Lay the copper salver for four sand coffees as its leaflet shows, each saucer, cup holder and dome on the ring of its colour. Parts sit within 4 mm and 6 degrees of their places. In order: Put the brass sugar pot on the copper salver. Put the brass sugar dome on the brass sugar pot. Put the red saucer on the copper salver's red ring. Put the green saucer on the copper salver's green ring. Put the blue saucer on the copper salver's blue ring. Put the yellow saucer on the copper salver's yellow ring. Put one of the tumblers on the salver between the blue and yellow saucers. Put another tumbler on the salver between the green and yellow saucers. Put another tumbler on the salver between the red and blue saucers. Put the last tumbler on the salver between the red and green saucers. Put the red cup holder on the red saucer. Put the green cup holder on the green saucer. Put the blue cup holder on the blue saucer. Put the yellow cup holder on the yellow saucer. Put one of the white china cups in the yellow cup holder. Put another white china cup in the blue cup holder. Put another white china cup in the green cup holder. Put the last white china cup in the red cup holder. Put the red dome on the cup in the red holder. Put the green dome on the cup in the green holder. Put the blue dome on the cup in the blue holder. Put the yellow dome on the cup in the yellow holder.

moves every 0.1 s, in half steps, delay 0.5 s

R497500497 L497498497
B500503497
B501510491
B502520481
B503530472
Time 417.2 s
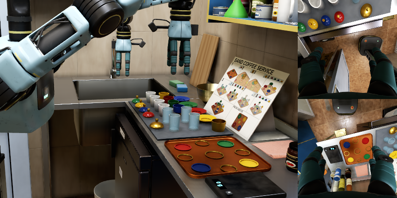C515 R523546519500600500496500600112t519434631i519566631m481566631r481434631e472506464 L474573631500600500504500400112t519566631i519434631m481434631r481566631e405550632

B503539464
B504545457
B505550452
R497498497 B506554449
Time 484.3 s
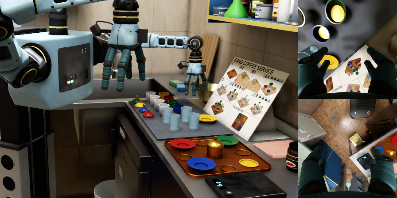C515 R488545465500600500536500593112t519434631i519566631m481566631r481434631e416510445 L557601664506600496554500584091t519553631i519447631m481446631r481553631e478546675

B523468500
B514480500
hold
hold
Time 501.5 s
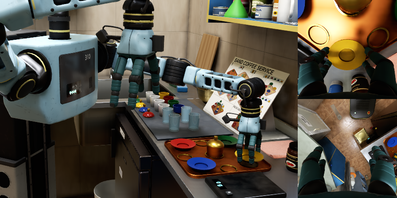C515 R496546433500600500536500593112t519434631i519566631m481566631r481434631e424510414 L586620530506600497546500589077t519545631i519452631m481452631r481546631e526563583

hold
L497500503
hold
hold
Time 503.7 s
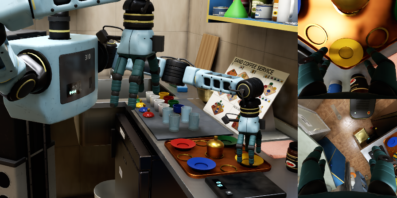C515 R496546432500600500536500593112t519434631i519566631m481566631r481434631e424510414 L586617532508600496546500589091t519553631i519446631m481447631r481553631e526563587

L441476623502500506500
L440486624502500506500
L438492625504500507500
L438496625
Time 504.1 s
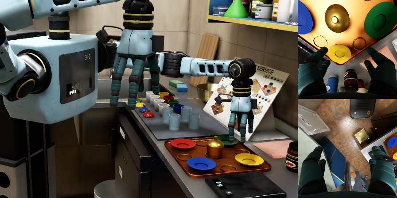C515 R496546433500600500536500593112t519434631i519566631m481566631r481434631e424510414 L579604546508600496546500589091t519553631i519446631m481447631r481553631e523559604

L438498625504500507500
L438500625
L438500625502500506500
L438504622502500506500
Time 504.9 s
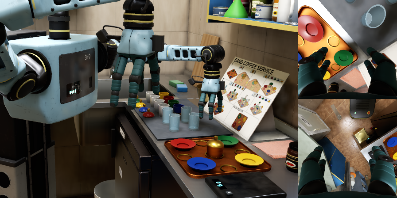C515 R496546433500600500536500593112t519434631i519566631m481566631r481434631e424510414 L559601588503600499546500589091t519553631i519446631m481447631r481553631e498552638

L489518517
L497506505
hold
hold
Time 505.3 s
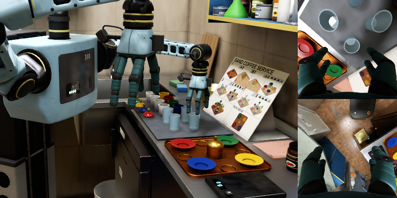C515 R496546433500600500536500593112t519434631i519566631m481566631r481434631e424510415 L550604605501600499546500589091t519553631i519446631m481447631r481553631e485545645

hold
hold
hold
L497500497
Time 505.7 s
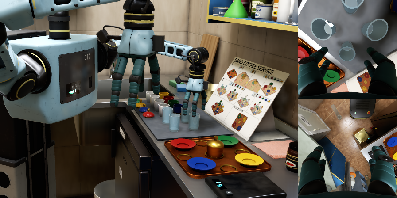C515 R496546433500600500536500593112t519434631i519566631m481566631r481434631e424510415 L549607608500600500546500589091t519553631i519446631m481447631r481553631e483544646

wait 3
L497500500t500495500i500505500m500504500r500496500
L499502498
L499504498t500495500i500505500m500504500r500496500
Lt500495500i500505500m500504500r500496500
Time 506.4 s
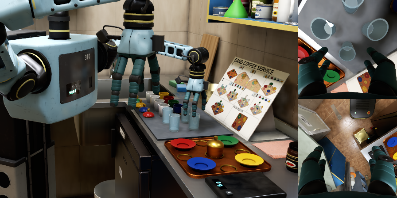C515 R496546433500600500536500593112t519434631i519566631m481566631r481434631e424510415 L549607607500600500546500589091t519553631i519446631m481447631r481553631e483544646

Lt500495500i500505500m500504500r500496500
L497500500t500495500i500505500m500504500r500496500
L497500500t500495500i500505500m500505500r500496500
Lt500495500i500505500m500505500r500496500
L497500500t500495500i500505500m500505500r500496500
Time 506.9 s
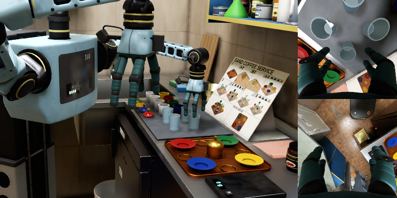C515 R496546433500600500536500593112t519434631i519566631m481566631r481434631e424510415 L550607607500600500546500589079t519547631i519452631m481451631r481549631e484544646

Lt500495500i500505500m500505500r500496500
L497500500t500495500i500505500m500505500r500495500
L497502500t500495500i500505500m500505500r500495500
L497510500t500495500i500505500m500505500r500495500
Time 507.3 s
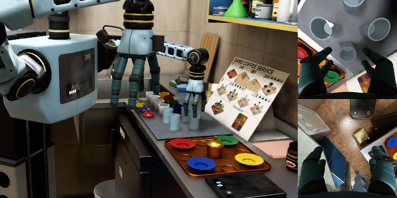C515 R496546433500600500536500593112t519434631i519566631m481566631r481434631e424510415 L550608607500600500546500589067t519541631i519457631m481456631r481545631e484544646

L497520500t500495500i500505500m500505500r500495500
L497522500t500495500i500505500m500505500r500495500
L500520500t500495500i500505500m500505500r500495500
L499514498t500495500i500505500m500505500r500495500
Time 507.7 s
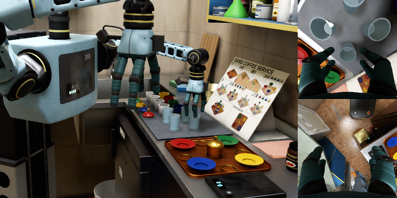C515 R496546433500600500536500593112t519434631i519566631m481566631r481434631e424510415 L549608607500600500546500589056t519535631i519463631m481462631r481540631e483544646

L497508500t500495500i500505500m500505500r500495500
L497504500t500495500i500505500m500505500r500495500
Lt500495500i500505500m500505500r500495500
Lt500495500i500505500m500506500r500494500
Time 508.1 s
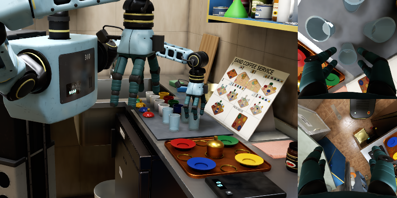C515 R496546433500600500536500593112t519434631i519566631m481566631r481434631e424510415 L550611607500600500546500589044t519529631i519468631m481467631r481534631e484545646

Lt500501500i500505500m500506500r500494500
Li500501500m500506500r500494500
Lm500501500r500494500
Li500499500r500494500
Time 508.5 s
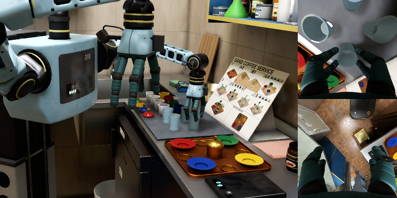C515 R496546433500600500536500593112t519434631i519566631m481566631r481434631e424510415 L550613607500600500546500589033t519523631i519474631m481473631r481529631e484545645

Lt500496499i500506499m500506498r500495498
Lt500493498i500511497m500512497r500491497
L497496500t500493498i500511497
L497482497r500491497
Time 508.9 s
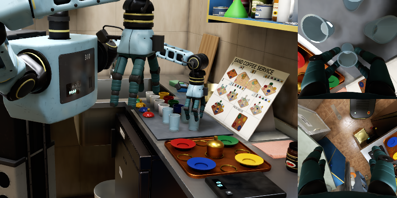C515 R496546433500600500536500593112t519434631i519566631m481566631r481434631e424510415 L550613607500600500546500589032t519524631i519476631m481477632r481523632e484545645

L498462491
L502436475
L507416452
L512414424i500510497m500511496r500489496
L517424399t500493498i500512497m500512496r500488496
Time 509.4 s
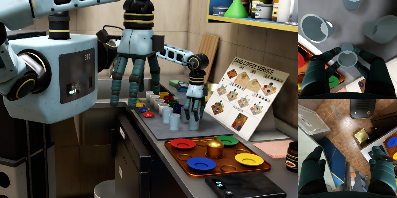C515 R496546433500600500536500593112t519434631i519566631m481566631r481434631e424510415 L550613607500600500546500589028t519522631i519478631m481478631r481521631e484545645

L522442380t500492498i500513496m500514496r500487496e594534447
L524456370m500513496
L524470364
L523478363
